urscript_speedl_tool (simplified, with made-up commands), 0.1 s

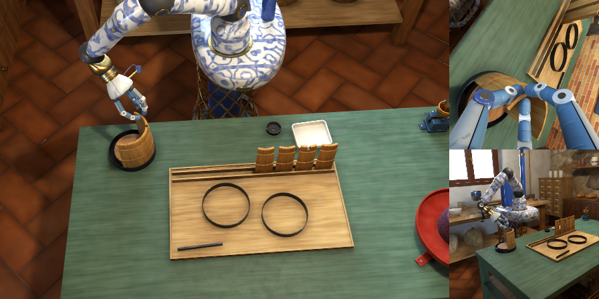R -278 1282 975, 57 71 -41, 8 -54 -84, 9, tips 0 -10 146, 9 4 145, -15 10 147. Base. Camera 1442, 0 84 54, 100 0 0

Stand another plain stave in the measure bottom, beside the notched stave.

speedl(in_tool([0.071, 0.053, 0.024, 0.06, 0.09, -0.17]), a=5)
rq_move(199)
set_thumb([0.000, -0.023, 0.003])
set_index([0.021, 0.012, 0.007])
set_middle([0.000, 0.000, 0.000])
set_base([0.000, 0.000, 0.00])
